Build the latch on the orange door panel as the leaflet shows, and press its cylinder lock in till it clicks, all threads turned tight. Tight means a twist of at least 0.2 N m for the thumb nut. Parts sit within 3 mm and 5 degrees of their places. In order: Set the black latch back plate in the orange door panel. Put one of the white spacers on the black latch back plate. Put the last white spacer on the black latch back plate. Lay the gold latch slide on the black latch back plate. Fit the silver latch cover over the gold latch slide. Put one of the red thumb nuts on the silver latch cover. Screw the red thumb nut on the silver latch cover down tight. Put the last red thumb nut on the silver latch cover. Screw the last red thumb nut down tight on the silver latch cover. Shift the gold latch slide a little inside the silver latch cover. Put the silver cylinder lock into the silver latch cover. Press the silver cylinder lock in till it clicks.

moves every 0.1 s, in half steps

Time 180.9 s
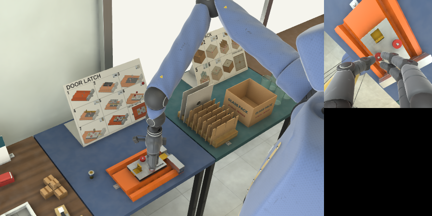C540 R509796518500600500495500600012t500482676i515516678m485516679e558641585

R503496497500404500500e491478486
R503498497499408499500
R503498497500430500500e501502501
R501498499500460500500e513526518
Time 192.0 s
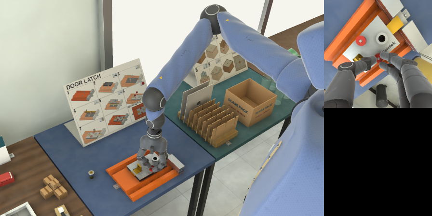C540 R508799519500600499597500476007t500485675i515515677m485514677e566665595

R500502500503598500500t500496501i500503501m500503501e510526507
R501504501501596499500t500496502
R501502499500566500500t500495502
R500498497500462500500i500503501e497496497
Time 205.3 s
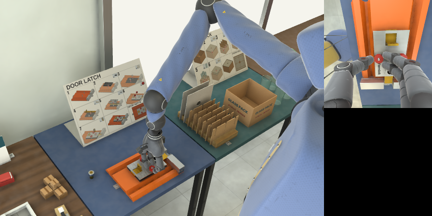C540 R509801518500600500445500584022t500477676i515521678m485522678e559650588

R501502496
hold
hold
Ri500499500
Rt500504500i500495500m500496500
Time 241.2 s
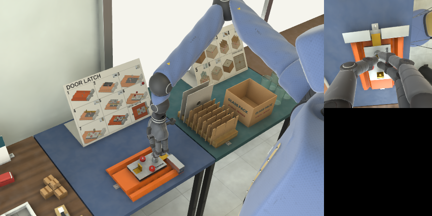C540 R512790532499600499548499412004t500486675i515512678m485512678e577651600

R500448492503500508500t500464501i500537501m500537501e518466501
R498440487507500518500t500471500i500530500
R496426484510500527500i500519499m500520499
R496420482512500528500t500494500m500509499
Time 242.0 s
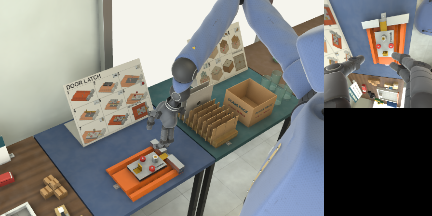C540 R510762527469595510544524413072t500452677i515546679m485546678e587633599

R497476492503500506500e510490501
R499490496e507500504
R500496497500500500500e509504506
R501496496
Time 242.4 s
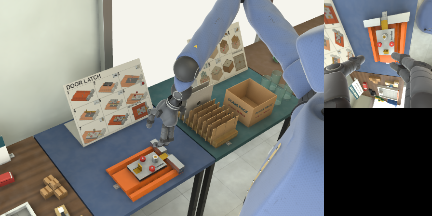C540 R509760527468594511543525413071t500452676i515545678m485546678e587631599

hold
hold
hold
hold
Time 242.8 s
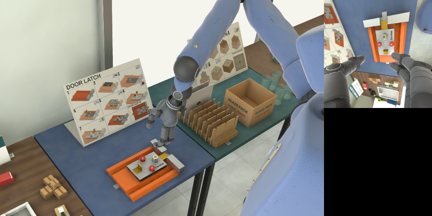C540 R509760527468594511544525413071t500452676i515545678m485546678e587630598

hold
hold
hold
hold
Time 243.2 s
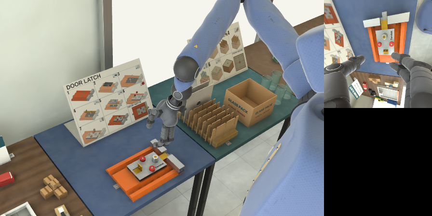C540 R509760527468594511544525413071t500452676i515545678m485546678e587631598

done
